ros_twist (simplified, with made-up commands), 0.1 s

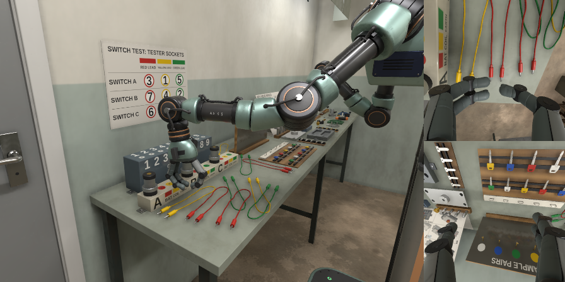R 427 -292 224, 42 -15 -89, -6 98 -19, 126, tips 0 -75 146, 12 74 147, -12 74 147. L 478 534 90, -17 -3 -98, -97 -16 18, 14, tips 0 16 130, 12 -15 131, -12 -15 131. Base. Camera 42 1017 420, 57 -77 -28, -81 -59 1

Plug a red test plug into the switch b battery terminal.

right_twist: {linear: {x: 0.004, y: -0.001, z: -0.002}, angular: {x: 0.00, y: 0.00, z: 0.00}}
right_gripper: {position: 0.126}
right_thumb: {thumb_x: 0.000, thumb_y: 0.000, thumb_z: 0.000}
right_index: {index_x: 0.000, index_y: 0.000, index_z: 0.000}
right_middle: {middle_x: 0.000, middle_y: 0.000, middle_z: 0.000}
left_twist: {linear: {x: 0.003, y: 0.004, z: -0.114}, angular: {x: 0.00, y: 0.00, z: 0.00}}
left_gripper: {position: 0.014}
left_thumb: {thumb_x: 0.000, thumb_y: 0.000, thumb_z: 0.000}
left_index: {index_x: 0.000, index_y: 0.000, index_z: 0.000}
left_middle: {middle_x: 0.000, middle_y: 0.000, middle_z: 0.000}
cmd_vel: {linear: {x: 0.000, y: 0.000}, angular: {z: 0.00}}
